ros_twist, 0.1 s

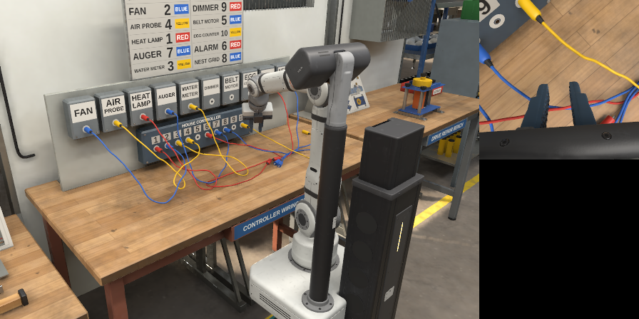R 499 -151 115, 36 -29 -88, -61 -80 2, 24. Base. Camera -616 932 661, 68 -61 -40, -67 -75 1

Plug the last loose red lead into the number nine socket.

twist: {linear: {x: -0.089, y: 0.052, z: -0.019}, angular: {x: -0.04, y: -0.05, z: -0.71}}
gripper: {position: 0.024}
cmd_vel: {linear: {x: 0.000, y: 0.000}, angular: {z: 0.00}}
